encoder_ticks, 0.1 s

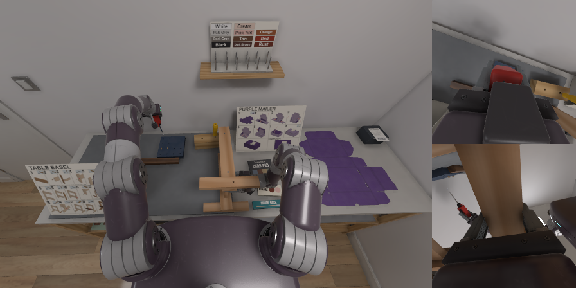R joints 17 71 46 62 -108 -90 3, 358 -56 156, -2 100 0, -100 -2 6, 70. L joints 12 58 10 56 2 21 -3, 716 323 280, 56 11 -82, 18 -98 -1, 46. Torso joints 857. Base. Head -1 53. Camera 19 -1 925, 60 -1 -80, -2 -100 0
2239,2855,2574,2758,822,1025,2087,70,2182,2711,2163,2685,2067,2284,2013,46,857,0,0,2048,2033,2651

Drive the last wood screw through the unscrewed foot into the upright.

2239,2854,2574,2758,823,1025,2086,60,2169,2588,2199,2793,2135,2278,1915,36,857,0,0,2048,2034,2651
